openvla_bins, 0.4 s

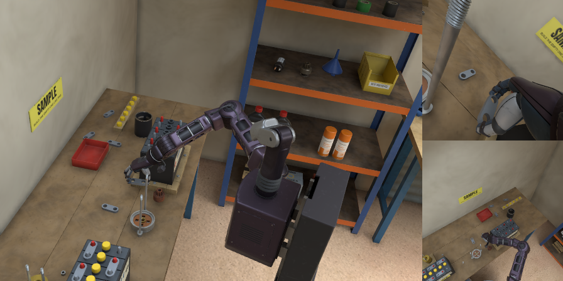R -277 154 1671, -13 79 60, -99 -13 -4, 57, tips 13 5 105, 21 73 106, 4 75 105, -8 33 49, -18 33 45. Base. Camera 2011, 13 -79 -59

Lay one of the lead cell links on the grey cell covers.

129 92 72 135 87 98 132 128 128 128 128 128 128 128 128 128 128 129 127 128 129 128 128 128 128
